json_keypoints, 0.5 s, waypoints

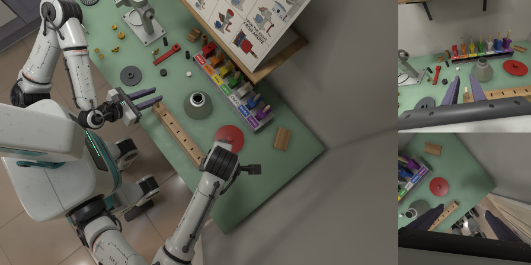R 430 -289 259, 0 0 -100, -71 -71 0, 128. L 410 72 159, 82 10 -56, 12 -99 -1, 30. Camera 356 -317 1063, 12 20 -97, 85 -53 0
{"right": {"points": [429.9, -289.3, 379.3, 482.5, -237.0, 259.4, 377.6, -341.4, 259.2]}, "left": {"points": [311.4, 59.6, 226.0, 413.4, 47.0, 159.2, 407.4, 96.7, 159.5]}}

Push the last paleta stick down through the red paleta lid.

{"right": {"points": [429.9, -289.1, 379.3, 482.5, -236.8, 259.4, 377.6, -341.2, 259.2]}, "left": {"points": [312.3, 57.0, 168.8, 414.2, 44.4, 101.8, 408.2, 94.1, 102.1]}}
